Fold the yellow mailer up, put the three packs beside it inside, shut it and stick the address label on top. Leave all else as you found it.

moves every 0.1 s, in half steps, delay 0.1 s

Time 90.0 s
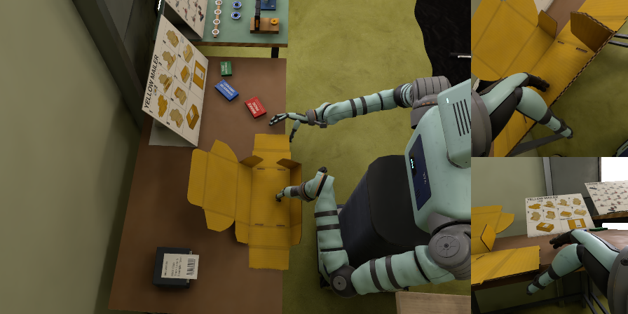C565 R527840441434545440425463555081t512489603i518589604m503589605e644819460 L535837370514599497598486483080t512511603i518411604m503411605e563800293

R473466490489478485500 Lm501489499
R471468490487474483500e448444577
R471468488487474481500t501501501e442442570 L498516496500504492500
R467476484487476479500e442464539 L498516492500514492500m501492499
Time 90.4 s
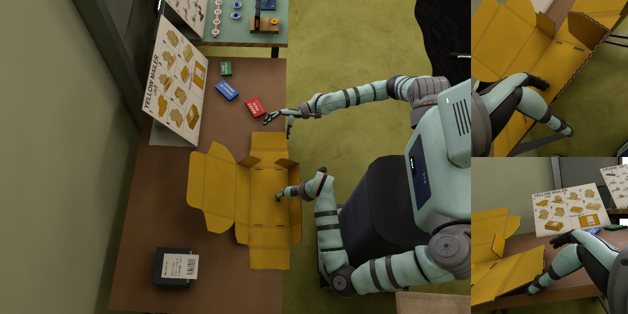C565 R522833438450545426413476544081t512488603i518589604m503589605e633808474 L534837370513599497598486483080t513510604i518411604m503408605e563800293

R461486478485480477500t502502501e439480518 L495514488498524492500t499501499m501494499
R459488476484482475500e436484510 L493514486497530490500t499501500m502496500
R459492476484482475500e434484504 L495514486499532490500m502498500
R461492478485482477500t500499500 L495514486500532492500m502499501
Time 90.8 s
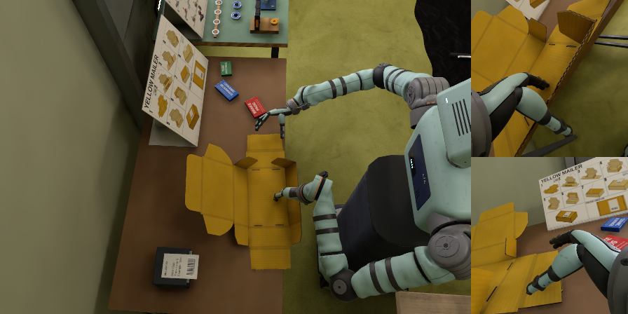C565 R515830433471543415405497531081t513490603i518589604m503589605e619805476 L533837368513599494593486466080t513510603i518411604m503405604e562798288

R461490478487482477500 L495514488498532492500m502499501
R465492478487482477500 L493514488497532490500m502500501
R465494478484482475500 L493514488497532490500m503500501
R468496472484484473500 L493514488498532492500
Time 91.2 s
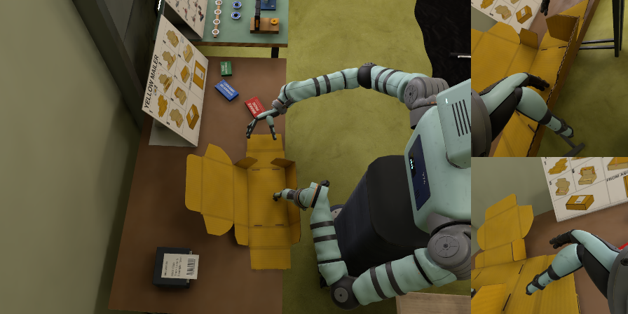C565 R507828428491535407403517516081t513489603i518589604m503589605e604802474 L532837365511599491583486446080t514511603i518411604m502408604e561796283

R470498466486488473500 L493514488498534492500m504500502
R474500465488490473500 L493514490498534492500m504499502
R478502465488490473500t500501500 L493514490498532492500
R480502467486490471500 L494514492496532492500m504498501
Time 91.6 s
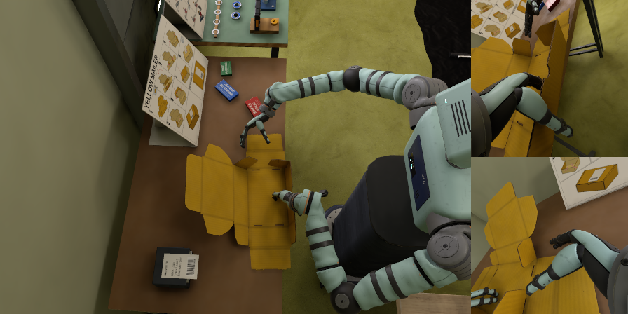C565 R501828420507525403408539503081t513489603i518589604m503589605e591799468 L529837363508599489568486428080t513511603i518411604m502411605e561794280

R480502467486488473500 L494514494496530492500t499499500m504497501
R480504461487484479500 L498516496496520492500
R481506455487480483500 Lm505495501
R483506455487478487500 Lm505494500
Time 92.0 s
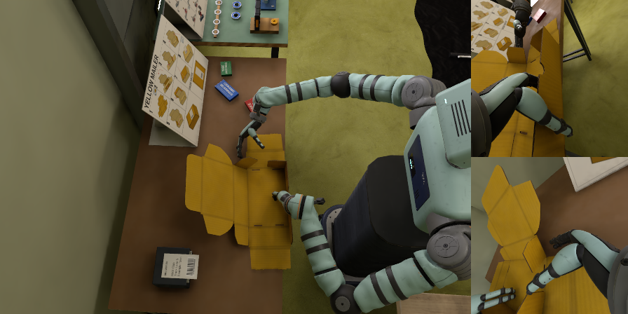C565 R497829412522511403418555488081t513490603i518589604m503589605e578796457 L527837362506599488555486418080t513510603i518411604m503413606e560792279

R487502457490478493500 Lm505493500
R502494470494486498500 Lt499501499m504492500
R515486487500498504500 Lm504492500
R522482499e538526534 Lm504492500
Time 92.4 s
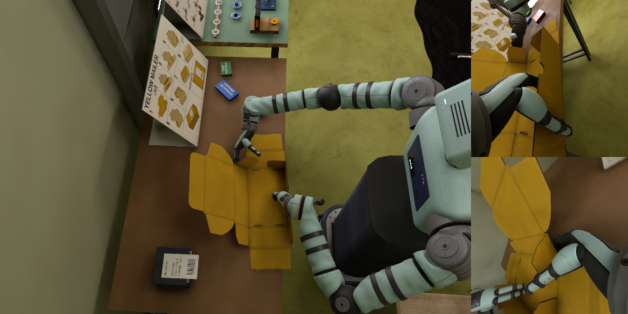C565 R496828404534503406422557474081t513490603i518590604m503589605e572795450 L527837362507599488555486418080t513510603i518411604m504413605e560792279

R522480501502502502500i500499501e534520528 Lt499499500m504491500
R520484499502502498500e525510525 L506514500m504491500
R520486497502502494500 Lt500497501m504490500
R518486497499504490500m501495501 Lt500497501
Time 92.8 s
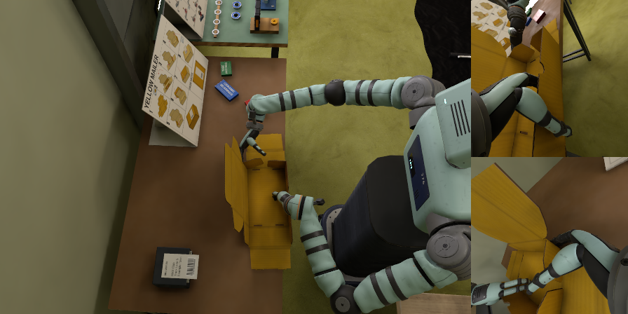C565 R501825403532506405422558477081t513490603i518589604m503594604e579798457 L527837362507599488555486418080t512509603i518411604m504412606e560792279

R518486497497504488500m501493501 Lt500497501m503490499
R518490497497502484500m500492501 Lt500497501
R514492495499504482500m500490502 Lt501497500
R511494489507510490500m499488503 Lt501498500m501489499
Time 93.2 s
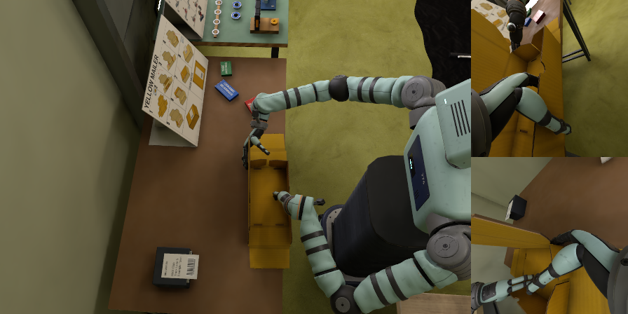C565 R504823403529502404427565480081t513490603i518589604m505597603e582798461 L528837362507599488555486418080t513506604i518411604m506412606e560792279

R511496485516516501500m498486503 Lt500500499m501488498
R511498483520520505500m498484504 Lm500487498
R511498483518520507500m497483504
R511500483517516511500m497483503 Lm499486498
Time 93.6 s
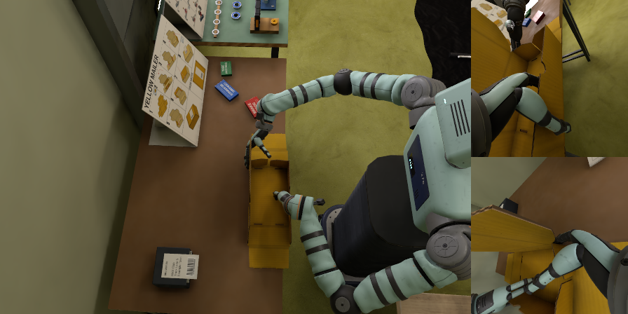C565 R505823401515515402425566499081t513490603i518589604m505595604e588797468 L528837362507599488555486417080t513506603i518411604m506413605e561792279

R511502485515512515500m497483503
R511504487511506521500m497482503 Lm499485497
R511506489508502526500m497481503 Lm498485497
R511510489508500528500 Lm498484497
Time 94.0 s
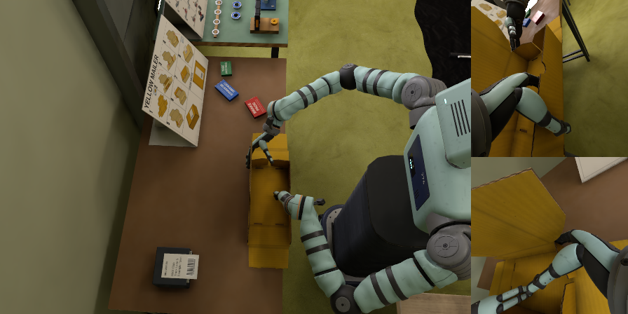C565 R506824399503527404416553512081t513490603i518589604m503593604e592798470 L528837362507599488554486417080t513506603i518411604m506413605e560792279

R511510489508500526500m499481502 Lm497484497
R499510490503496518500 Lm497483497
R485510491499492510500m500482502 Lm496483497
R479510491498490506500 Lt501500500m495483497
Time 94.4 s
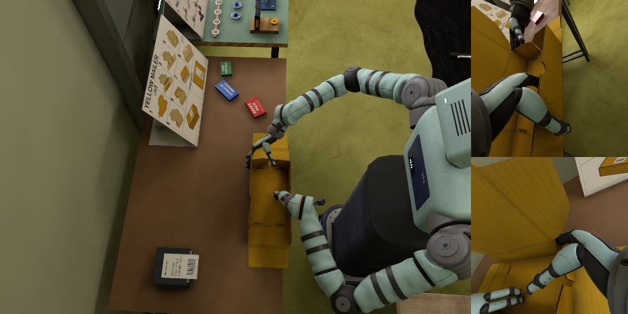C565 R506826398499532405408537513081t513490603i518590604m502587606e594802468 L528837362507599488554486417080t513506603i518411604m505412605e560792279

R480512493498490506500 Lm495483497
R486518497m500495500
R492522498m500501500
R496516500m500504500 Lt499500500m495485496
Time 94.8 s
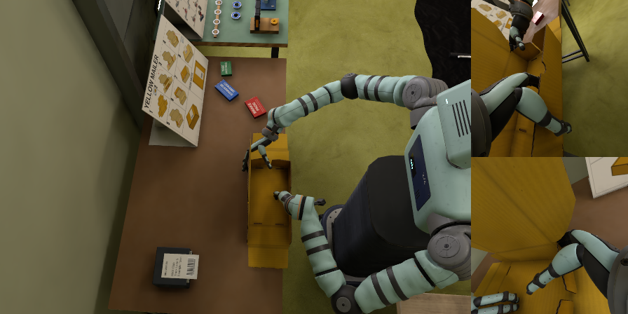C565 R503829397503531405406533508080t513490603i518589604m503576607e592804464 L528837362507599488554486417080t514506603i518411604m504410605e560792279

Rm500506499
Rm500508499 Lm496488497
Rt499500500m501509499 Lm498493499
Rt499500500m501507499 Lm498495500
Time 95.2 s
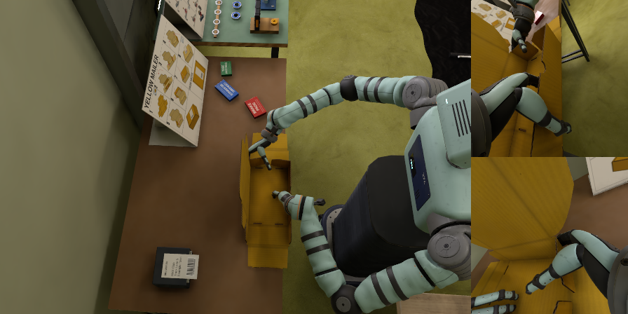C565 R503830397503531405406533508081t514489603i518589604m503584606e592804463 L528837362507599488554486417080t514506603i518411604m502402603e561792279

Lm499497500
Rt498500500 Lm499499500
Lm499500500
Rt500501500 Lm499501501
Rt499501500 Lm500502502
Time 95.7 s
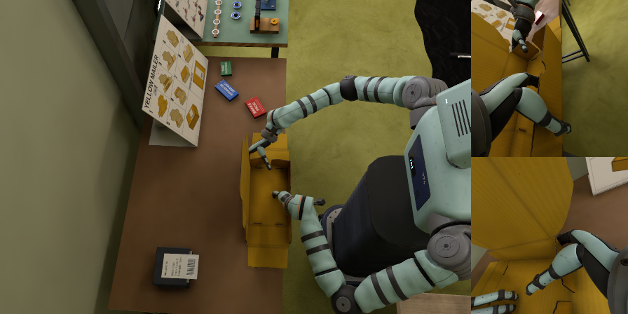C565 R503831397503531405406534508081t513489603i518589604m504590605e592804463 L528837362507599488554486417080t514506603i518411604m502403603e560792279

Lm500504502
Rt499500499 Lt499500500m500505502
Rt499499499 Lm500506502
Rt499498499 Lm500507503
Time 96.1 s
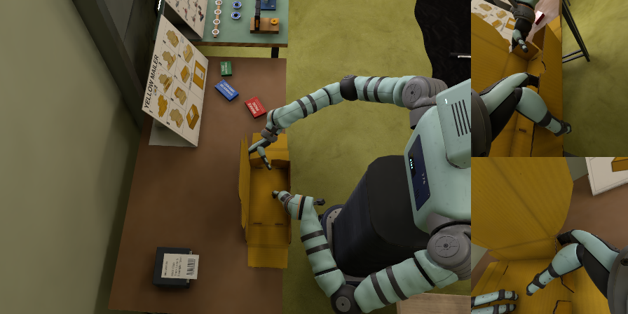C565 R503831397503531405406533508081t513488602i518589604m504590605e592804464 L528837363507599488554486417080t513506603i518411604m502404604e560792279

R500500498t498497499 Lm501508503
Lm501509503
Rt499499499 Lm501510503
Lm501511503
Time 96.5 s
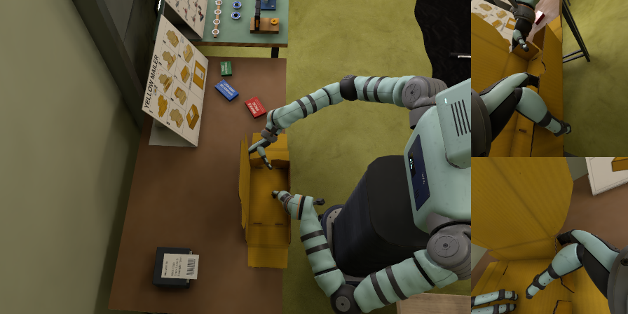C565 R502831397503531405406534508081t512485601i518589604m504590605e592804464 L528837363507599488555486417080t513506603i518411604m503405604e560792279

Rt500501500 Lm500512504
Lm501513504
Rt499501500 Lm501514504
Lm501515503
Lm501516503
Lm501517503
Lm501518503
Lm501518503
Lm501519503
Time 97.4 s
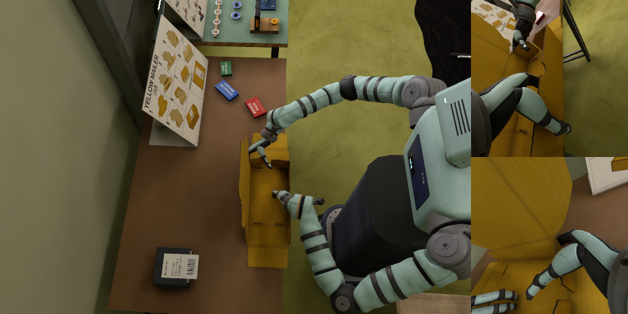C565 R502831397503531405406534508081t512484600i518589604m504590605e592804464 L527837363507599488555487417080t513506603i518411604m503406604e560792279

Lm501520503
L512496493t500495502i500503501m501525502
L524460493m501526502
L522430499496504496500t500494502i500509501m500503499
L509428510502510498500t500498501m500495499
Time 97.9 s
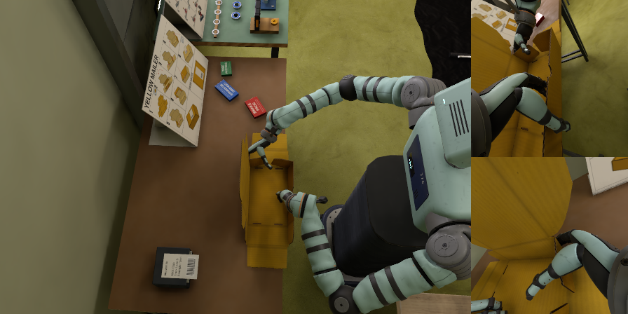C565 R502831397503531405406534508081t512484600i518589604m504590605e592804464 L531830362508599486554484417067t513502605i518416605m504429606e558788278

L495444520506518500500t499500500m500496499
L489464523510528503500t499502500i500505500
L487476523512532503500t500490501i500506501m500504500
L487478525514534503500t501477500i500514501m500508499
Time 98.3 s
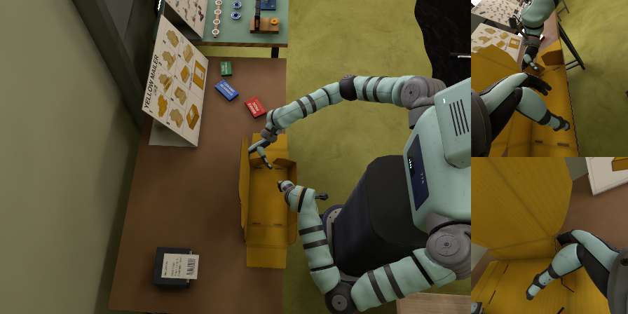C565 R502831397503531405406534508081t512484600i518589604m504590605e592804464 L528821368505600492537491407063t513500605i518424606m504425605e556785280

L486480529516534505500t500499499i500501500m500499500
L486480531514532505500t500506499i500497499m500497500
Rt500501500 L486482533514532505500t500509499i500494499
L488486541514534505500
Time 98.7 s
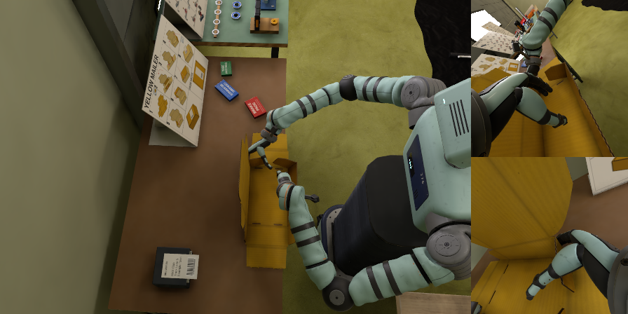C565 R502831397503531405406534508081t512485600i518589604m504590605e592804464 L525817375501600503512503401058t513496605i518426605m504425605e554785285

L493494552512534503500
L500502572510534501500
L505508580510532499500
L506510574508528500500
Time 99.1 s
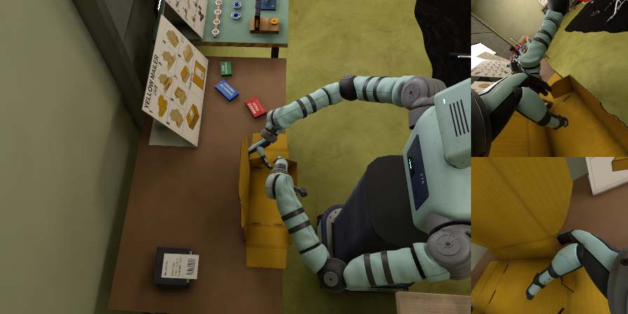C565 R502831397503531405406534508081t512485599i518589604m504590605e592804464 L524817391502599511485511402059t513497605i518425605m504425605e553786301

L507506554506520502500
L505502524502510502500
hold
hold
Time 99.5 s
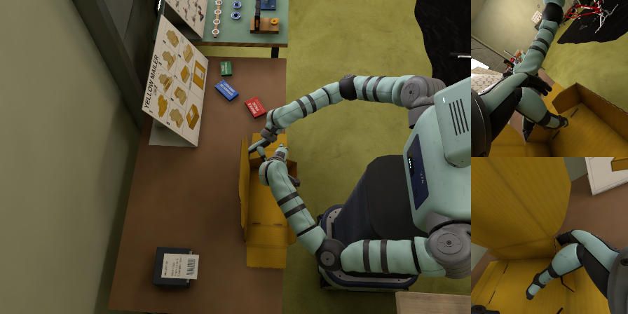C565 R502831397503531405406534508081t512485599i518589604m504590605e592804464 L525819398503599513476513404059t513497605i518425605m504425605e553786309

hold
hold
R492490506495498484500 L498490458498490500500t500502500i500498500m500497500
R483482515490498471500 L493482418494478500500t500508500i500492500m500492500
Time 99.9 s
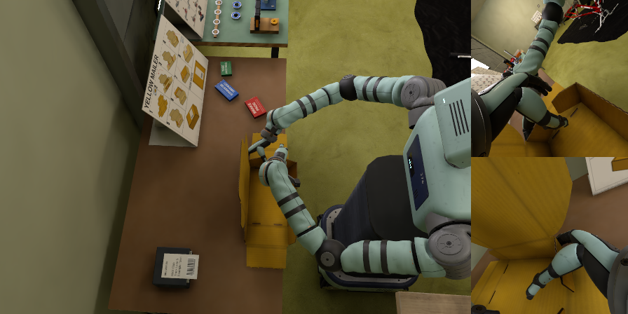C565 R502830398505529404408539507081t512485600i518589604m504590605e591803464 L524818395503599512479513403060t513497605i518424605m504424605e553786305

R479478519490498467500 L492480402494476500500t500513499i500490500m500487500
R484478527492498468500t500502502 L492480402494478500500i500492500m500489500e511500415
R495478544503500484500t501503503 L495482410494476500500i500494499
R506480564512500501500 L497488420494474498500
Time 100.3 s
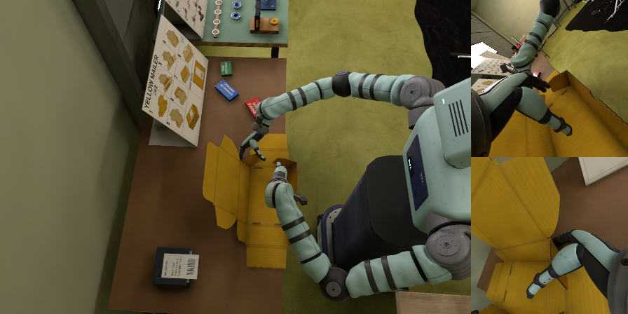C565 R498826405511524403418557505081t512487602i518589604m504590605e585796466 L522814374500600508497508400080t513509604i518413605m504411605e555786285

R515480577519500513500 L500492428492470498500
R519482579523498519500t500501501 L500494434494466498500t500501500
R515488555527492516500 L500496436494466496500
R508492526531488510500 L500498432494464496500
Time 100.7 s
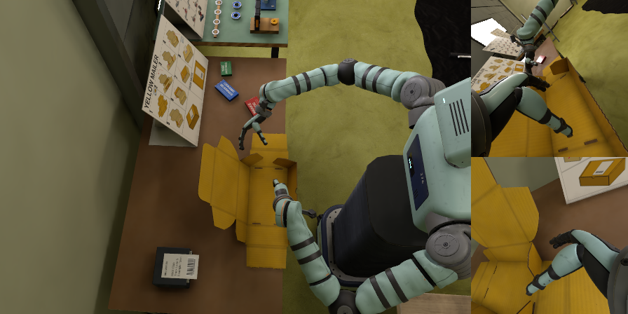C565 R501824421510541409412546511081t513489603i518589604m504590605e590791474 L522814359500600503522503403080t513511603i518411604m504411605e559783271

R505494512533486508500 L500498430494464498500
R507494510533484510500 L500498432494466498500
R511494509531484510500 L500496436494466498500
R511494509531484508500 L499498442496466498500
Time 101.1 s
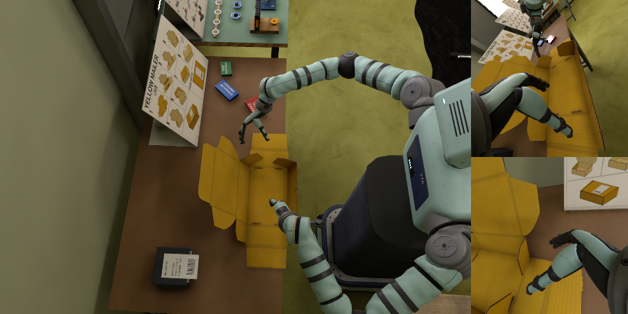C565 R502824424515562423408536511081t513489603i518589604m504590605e589786476 L521814343501600499548499412080t513511603i518411604m504411605e565780259

R509496512533484508500 L493500446496466496500
R509496510533484508500 L487502451496466496500
R509496510531484508500 L481506455496466496500
R510496507531484510500 L475510457496464496500e508504492
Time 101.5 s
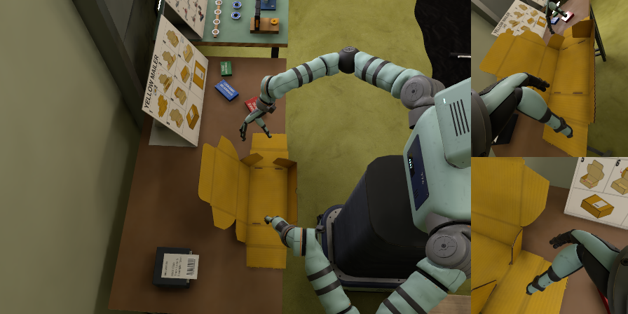C565 R504824427519580443404528507081t513489603i518589604m504590605e588781478 L518815332504600497570495428080t513511603i518411604m504411605e569777253

R510496507533484510500 L474510461498464498500
R511496509533486508500 L474510465498466498500
R509496510531486508500 L474510467496466496500
R508498508531484508500 L476510469496464496500
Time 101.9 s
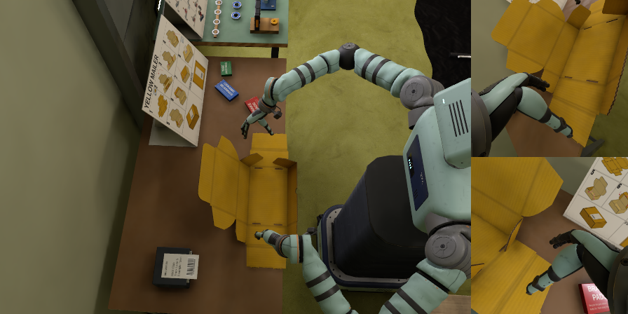C565 R506824430518593467402520502081t513489603i518589604m504590605e587778479 L512818324508600496586491450080t513511603i518411604m504411605e569778252

R510500505533484510500 L478510473498464498500
R508500506533484510500 L477512477498468498500
R508500504531484508500 L469528482498476498500
R508508502529486508500 L459546488498488500500
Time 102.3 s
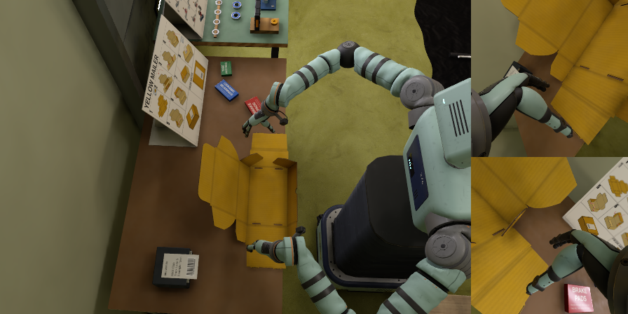C565 R507825432513599492401513494081t513489603i518589604m504590605e586776479 L506822319511599497595489472080t513511603i518411604m504411605e568779254

R510534499518492505500 L466560498498496500500
R510558497 L478566503
R508554496 L492554504500500502500
R508538496 L502534502
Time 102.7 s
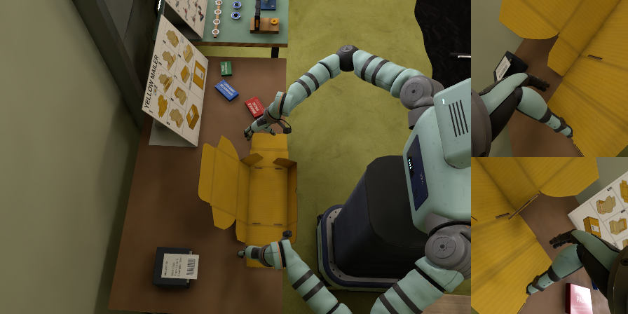C565 R509836432512599501401512491081t513489603i518589604m504590605e587781477 L500836319512599497596488475080t513511603i518411604m504411605e568786259

R516516497 L512516499
R526502496 L518504499500502502500
R530502496500502500500 L522500499
R530500498m500497501 L522498499500502498500
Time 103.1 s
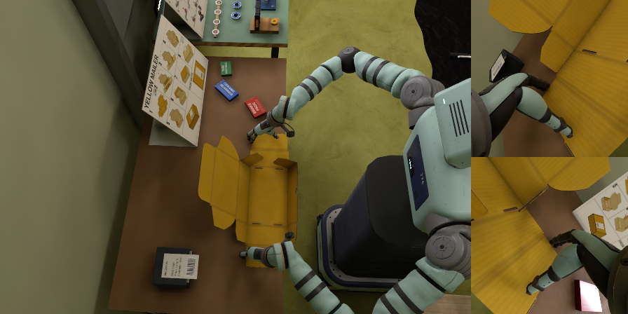C565 R513838432510599501401510492081t513489603i518589604m503592604e590783479 L503838319510599497596489474080t513511603i518411604m504409605e570787258

R530500498500502498500 L522498499500502498500
R526494498m500496501 L520492499
R510462499 L506460500m500502501
R494430500 L492430500m500501500
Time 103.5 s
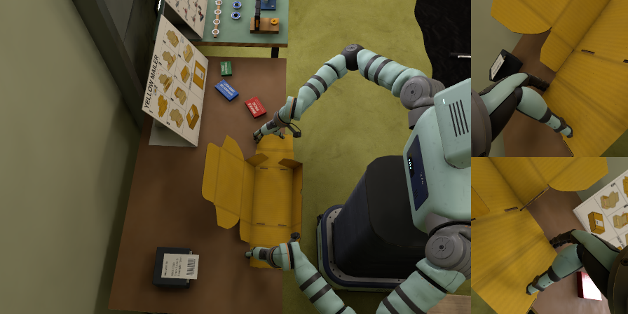C565 R517835431510599501401511493081t513489603i518589604m503589605e592781481 L506834319511599497596489473080t513511603i518411604m504410605e570786256

R492446500m500501500 L492448500
L498480500
Lm500499500
hold
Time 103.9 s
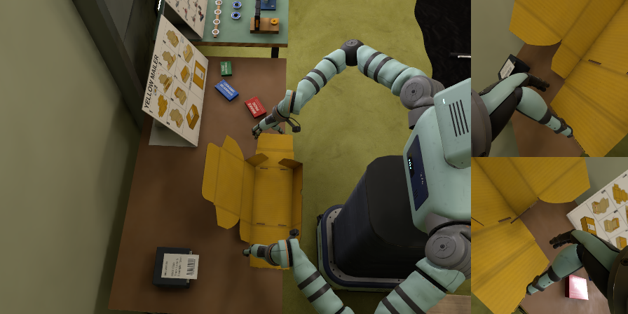C565 R516828431511599501401511493081t513489603i518589604m503590605e590777482 L504828319511599497596488473080t513511603i518411604m504410605e569782255

hold
hold
R504496500
hold
hold
hold
hold
hold
hold
hold
hold
L502496500
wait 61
R512494505488506509500 L537474512500500498500
